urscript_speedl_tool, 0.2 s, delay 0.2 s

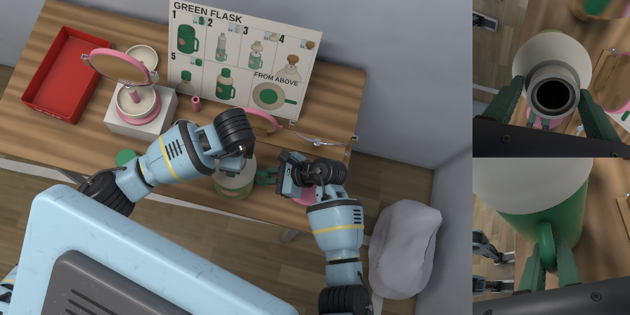R 70 1171 302, -72 69 13, 18 0 98, 14. L -7 1046 315, -1 100 1, 18 -1 98, 66. Base. Camera 2024, 0 96 29, 100 0 0

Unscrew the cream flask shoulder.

speedl(in_tool([0.000, 0.000, 0.000, 0.00, 0.00, 0.00]), a=5) # right
rq_move(254) # right
speedl(in_tool([0.000, 0.000, 0.000, -0.01, 0.01, 1.30]), a=5) # left
rq_move(102) # left
set_base([0.000, 0.000, 0.00])
